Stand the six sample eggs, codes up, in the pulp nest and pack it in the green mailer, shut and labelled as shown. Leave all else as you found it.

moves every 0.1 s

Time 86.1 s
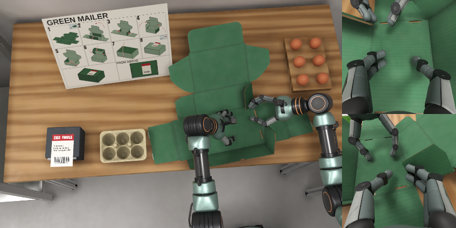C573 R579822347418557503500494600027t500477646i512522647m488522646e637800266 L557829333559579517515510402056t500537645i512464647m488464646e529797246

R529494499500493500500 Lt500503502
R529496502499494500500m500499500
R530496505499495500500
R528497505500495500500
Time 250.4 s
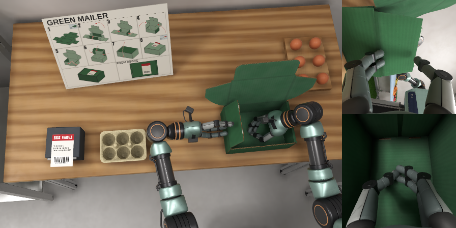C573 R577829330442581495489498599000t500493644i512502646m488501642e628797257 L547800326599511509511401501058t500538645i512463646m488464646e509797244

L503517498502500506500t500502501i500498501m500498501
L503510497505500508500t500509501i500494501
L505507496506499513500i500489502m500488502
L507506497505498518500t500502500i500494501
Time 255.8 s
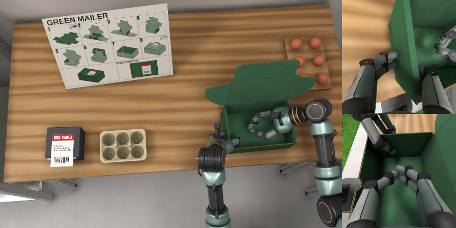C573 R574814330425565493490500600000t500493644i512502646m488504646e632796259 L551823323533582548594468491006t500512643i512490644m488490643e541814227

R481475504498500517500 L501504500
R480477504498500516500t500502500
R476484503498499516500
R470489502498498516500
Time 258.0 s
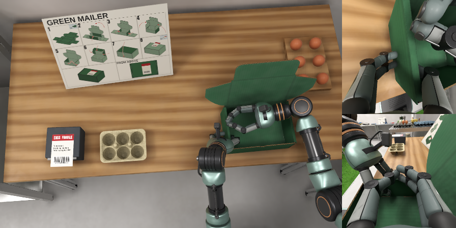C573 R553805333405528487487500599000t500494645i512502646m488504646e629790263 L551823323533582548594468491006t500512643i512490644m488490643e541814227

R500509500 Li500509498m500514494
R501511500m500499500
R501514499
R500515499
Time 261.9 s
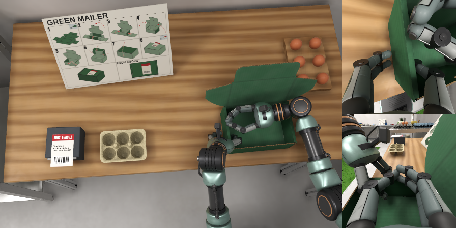C573 R553806333404526488487499599000t500493645i512502646m488501644e629790264 L551822323532582548594468491032t500525645i512476646m488476646e541813227

L498502501
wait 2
L500500500
hold
R501510498
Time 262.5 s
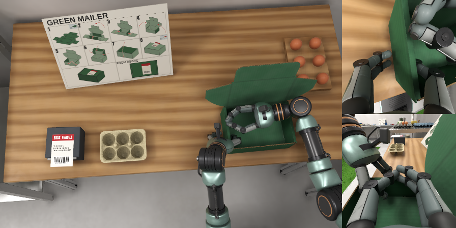C573 R553806333404526488487499599000t500493645i512502646m488501644e629790264 L551823323532582548594468491032t500525645i512476646m488476646e541814227

R501506498
R501503498
R500499498
R500495498
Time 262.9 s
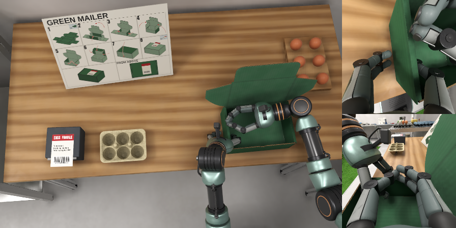C573 R553806333405527487487500599000t500493645i512502646m488502645e629790263 L551823324532582548594468491032t500525645i512476646m488476646e541814227

R500491498
R500491498
hold
hold
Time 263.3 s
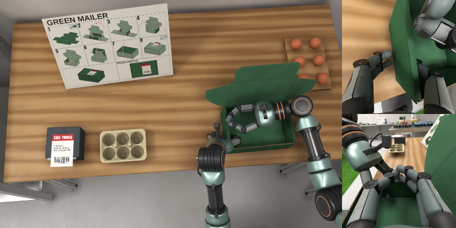C573 R553803333405528487487500599000t500493644i512502646m488503646e628790263 L551823324532582548594468491032t500525645i512476646m488476646e541814227

Rm500499500
R503499499
R520495499501500499500
R539492499501500497500
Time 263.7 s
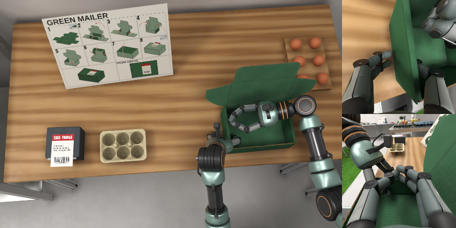C573 R558802333405529488487500599000t500493644i512502646m488503646e630791263 L551823324532582548594468491032t500525645i512476646m488476646e541814227

R552492499500500496500
R554495500500500496500
R553497502501500497500
R553499502501500497500
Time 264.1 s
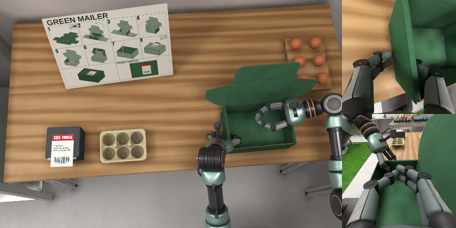C573 R580801334407534488488500599000t500493644i512502646m488503646e642795263 L551823324532582548594468491032t500525645i512476646m488476646e541814227

R552499502500499496500
R552499502500499496500
R551502502501500496500
R549508501501500496500
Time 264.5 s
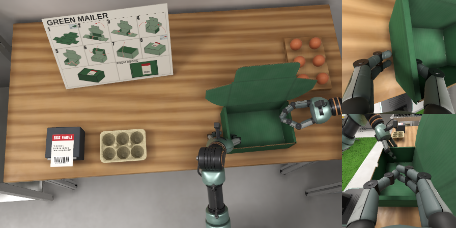C573 R601802335409539488487500599000t500493644i512502646m488503646e655795264 L551823324532582548594468491032t500525645i512476646m488476646e541814227

R532511500
R512510499
R500510498
R498509499
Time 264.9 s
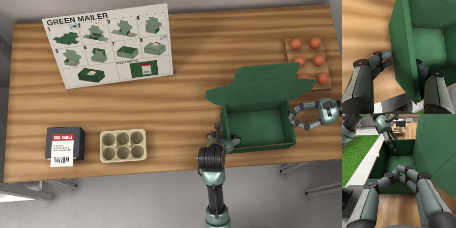C573 R607805335409540488487499599000t500493644i512502646m488502645e660795263 L551823324532582548594468491032t500525645i512476646m488476646e541814227

R499510499
R499513499
R499515499t500502500
R499516499
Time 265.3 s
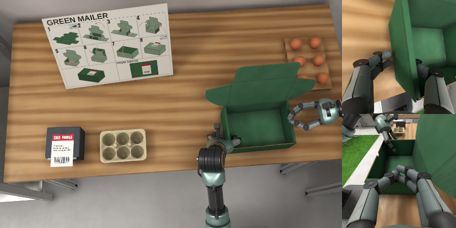C573 R607806335409540489487498599000t500493645i512502646m488501644e660794264 L551823323532582548594468491032t500525645i512476646m488476646e541813227

hold
hold
hold
hold
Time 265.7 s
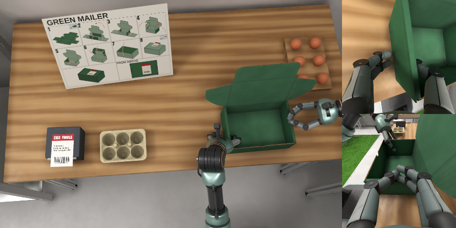C573 R606806335409540489487498599000t500493645i512502646m488501644e660794264 L551823323532582548594468491032t500525645i512476646m488476646e541814227

hold
R501509498
R501504498m500502501
R501500498
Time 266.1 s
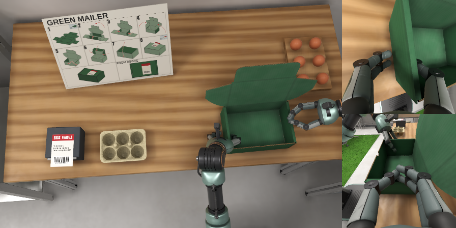C573 R607806335409540488487499599000t500494645i512502646m488502645e660795264 L551823324532582548594468491032t500525645i512476646m488476646e541814227

R500496498m500501501
R500490498
R499486499
R499489499
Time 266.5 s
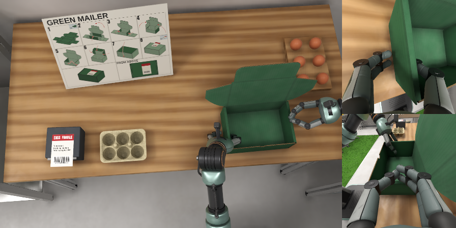C573 R607803335409541488487500599000t500494645i512503646m488503646e660794264 L551823324532582548594468491032t500525645i512476646m488476646e541814227

hold
Rm500499499
hold
hold
Rm500499500
R499499498
hold
R499499498
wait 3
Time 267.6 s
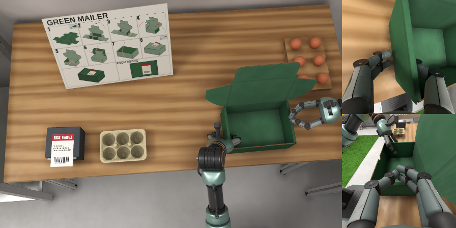C573 R606802335409541488487500599000t500494645i512503646m488503646e660794264 L551823324532582548594468491032t500525645i512476646m488476646e541814227

R479495500
R458492500500500499500
R445493499
R446497497
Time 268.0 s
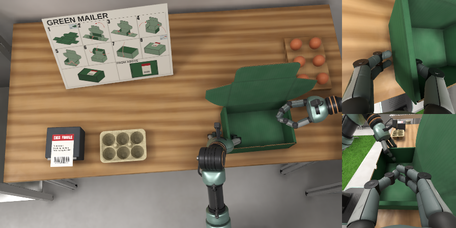C573 R593800335410541488487500599000t500494645i512503646m488503646e651794265 L551823324532582548594468491032t500525645i512476646m488476646e541814227

R447498495500500499500
R448498494
R448499495501501499500
R447500495501501499500
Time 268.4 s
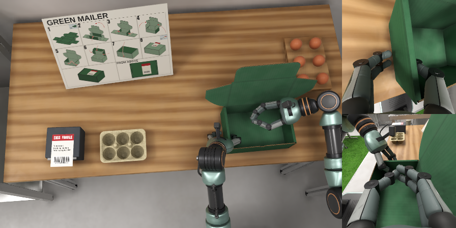C573 R571800334410542488487500599000t500494645i512503646m488503646e636793264 L551823324532582548594468491032t500525645i512476646m488476646e541814227

R448504494500500499500
R453509495500500499500
R470511496
R489511498
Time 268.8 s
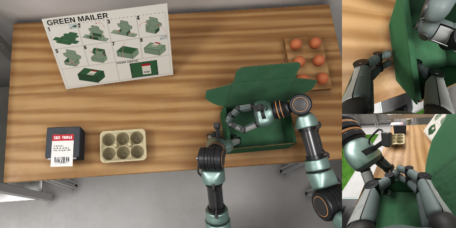C573 R553803332411543488487500599000t500494645i512503646m488503646e625789263 L551823324532582548594468491032t500525645i512476646m488476646e541814227

R501510499
R502509499
R501509499
R501512499
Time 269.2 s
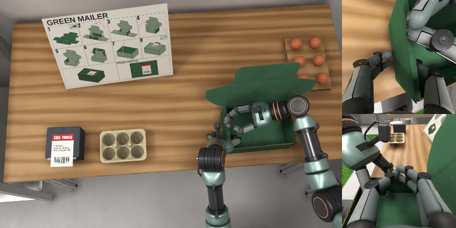C573 R551806332410543489487499599000t500494645i512503646m488503645e625789263 L551823323532582548594468491032t500525645i512476646m488476646e541814227

R501513499
R502515498
R502515498498500498500
hold
hold
